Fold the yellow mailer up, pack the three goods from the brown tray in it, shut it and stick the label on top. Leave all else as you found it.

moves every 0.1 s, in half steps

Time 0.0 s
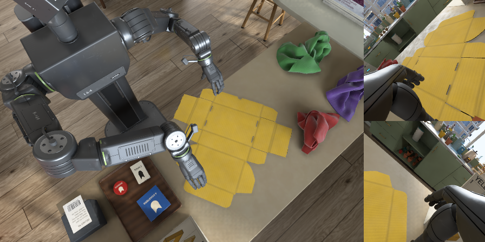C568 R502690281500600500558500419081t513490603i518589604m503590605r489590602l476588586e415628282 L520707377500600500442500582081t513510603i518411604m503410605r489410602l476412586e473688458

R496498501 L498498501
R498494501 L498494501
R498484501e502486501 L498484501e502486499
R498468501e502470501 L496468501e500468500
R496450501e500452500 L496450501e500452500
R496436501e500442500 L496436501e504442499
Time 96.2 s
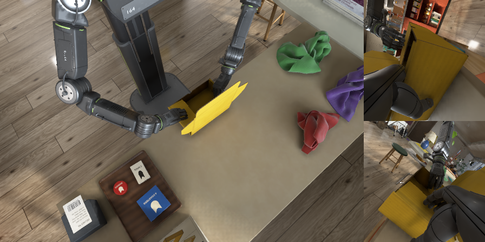C568 R481719343519597514578476558072t513498605i517581605m503584606r490581602l477581589e392665353 L535730376521587454578513561003t514466603i519451604m508450604r490448602l477446591e562644460

R496506498511502486500t500503499i500496500m500496499
R497504501511502486500 L501502503
R503500504511502486500t500501500m500495500 Lt506466479i498518492m502515492l501504499
R511496510511502486500t500507501i500494501m500497501r500496500l500498501
R519492516509502487500t501521499i500488500m500494500
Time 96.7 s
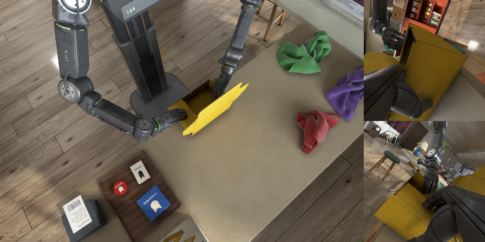C568 R482719344530593522575463555060t513505605i517575606m503579605r490576602l477578591e392667355 L535730376520587455578513561003t513467603i515452604m506451604r490449602l477447591e562643460

R526490519504502487500t502533495i500482499m501491499 Li502518491m498516490
R531490519498502490500t502532492i500483498m501489499
R533490518491504496500t499484501i501508500m500500501e507502499
R529494514484506501500t498472502i501515500m500504501
R520500510479506506500t499469501i501517500
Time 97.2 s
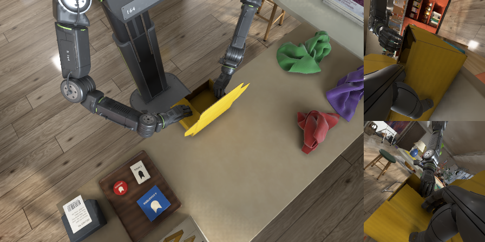C568 R488717347534592519574461554047t513512605i518571605m503573606r490575602l477577591e394669356 L536730376521587455578513561003t513467603i516452604m505451604r490449601l477448591e562643460

R512504503477506506500t500488499
R508506502474506507500t501500500i500499500
R507512499469506505500t500505500i500496500
R509518500463508502500m500498499r500498500l500497501
R508528497459508498500t500502500m500499500
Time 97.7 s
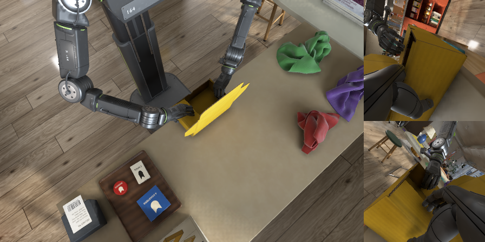C568 R490719346531595500578475557060t513503604i518576605m504575605r490574602l477576591e392668356 L536730376521587455578513561003t513467603i516452604m505451604r490449601l477448591e562643460

R508534497460508496500t500512500i499493500m500496499r500495500l500495500
R505538494463506493500t501527497i499485500m500492500
R503540490469504491500t502532494i499481499m500490499r500495500l500496500
R501536489473504491500t502519496i500487499m500494499
R500536491479502492500t503521495i500483498m500491499r500493500l500493500
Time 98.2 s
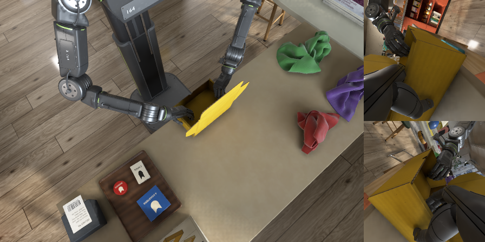C568 R491726344534590474580486558030t511521603i518564605m504564604r490568602l477569592e390670359 L536730376521587455578513561003t513468603i516452604m505451604r490450601l477448591e562643460

R502532492483502494500t504520494i500484497m500492499r500491500l500491500 Lt506465478i500517492m499516490r500504499l500501500
R503528490484502497500t505522493i499487497m500491499r500491500l500491500
R502522492489502499500t505521493i499491497m500493499r500492500l500493500
R499518493492500503500t505518495i500492499m500496500l500495500 Li498515493m500515491r501505498l500502500
R497518492497500501500t504517495i500491499
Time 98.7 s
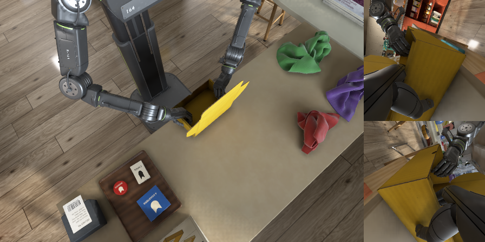C568 R491728342536587466580490559017t510527602i517556604m504557604r490557602l477558592e390671361 L536730377521587455578513561003t514468603i518452604m504452604r490450602l477448591e562643460

R496516489500500500500t505521492i500488497m500494499r500496499
R495516488504500497500t505523490i500486496r500495498 Li501518491m499515490l501503500
R493516488505500498500t505526489i500484495m500491498l500498500
R492516489505502498500t506526489i499483495
R494516490504502497500t506527487i499482494m500490497l500498500 Lt505465478i499516493m498516490l500504499
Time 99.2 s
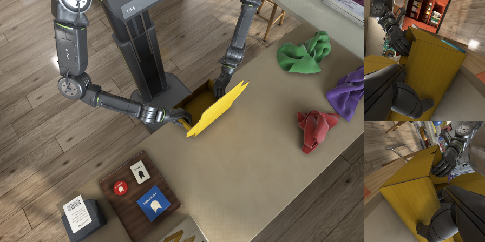C568 R490729342538587467580487559016t510529602i518557604m503558605r489557602l477556592e389670360 L536730377521586454578513561003t514468603i519452604m506452604r490450602l477449592e562643460

Ri499481494l500497499
Rt506527486i500480494m500489497 Li496513494l500504499
R497514492t507528485i500480493m501488496 Li493511495l501504499
Li494513494
Rt507529484i499479492 Li498516492l502504499
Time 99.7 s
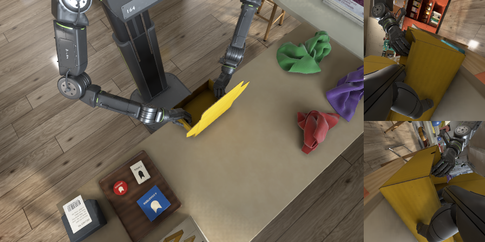C568 R490729341539586468580486559015t510530601i519557605m504558605r489558602l477556592e389670361 L536730377521587454578513561003t513467603i518452605m505452604r490450602l476449592e562643460

Rt507530483i498478492
Rt507531482m500487496
Li497514493m499515490
Rt508532480i501477491
hold
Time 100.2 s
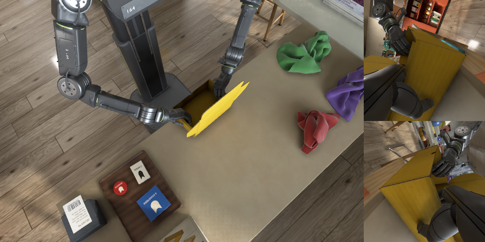C568 R490729341539586468579486559014t510531601i518557604m503558605r489558602l476556592e389670361 L536730377521586454578513561003t514468603i521452604m505452604r490450602l477449592e562643460

hold
hold
hold
hold
hold
